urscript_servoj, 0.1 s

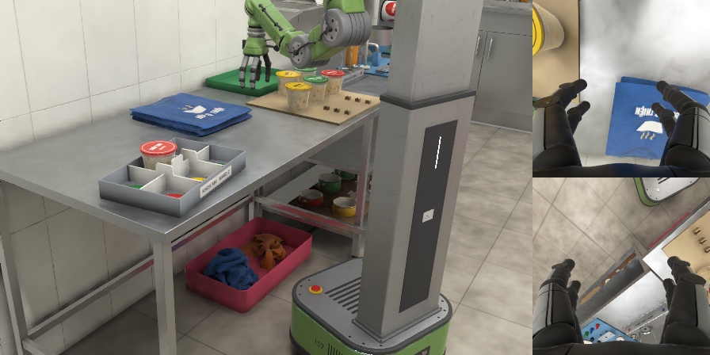R joints 55 -27 94 52 105 165 -16, 296 -510 209, 0 0 -100, 40 91 0, 126, tips 18 -74 147, 18 74 147, -18 74 147, -18 -74 147. L joints -4 -21 68 68 113 155 56, 460 176 132, 0 1 -100, -49 87 1, 98, tips 19 57 147, 18 -57 147, -18 -57 147, -18 57 147. Torso joints 745. Base. Camera -1074 1273 610, 73 -55 -40, -59 -81 2
servoj([0.9661, -0.4686, 1.6349, 0.8998, 1.8318, 2.8740, -0.2877]) # right
rq_move(0) # right
set_thumb([0.018, -0.074, 0.147]) # right
set_index([0.018, 0.074, 0.147]) # right
set_middle([-0.018, 0.074, 0.147]) # right
set_ring([-0.018, -0.074, 0.147]) # right
servoj([-0.0615, -0.3619, 1.1838, 1.1913, 1.9795, 2.7048, 0.9828]) # left
rq_move(57) # left
set_thumb([0.019, 0.057, 0.147]) # left
set_index([0.018, -0.057, 0.147]) # left
set_middle([-0.018, -0.057, 0.147]) # left
set_ring([-0.018, 0.057, 0.147]) # left
set_torso([0.745])
set_base([0.000, 0.000, 0.0000])

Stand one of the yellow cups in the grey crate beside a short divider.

servoj([0.9670, -0.4681, 1.6351, 0.8984, 1.8324, 2.8745, -0.2886]) # right
servoj([-0.2260, -0.2757, 1.1016, 1.1992, 1.9694, 2.7304, 1.1294]) # left
set_ring([-0.018, 0.058, 0.147]) # left
set_base([0.000, 0.000, 0.0002])
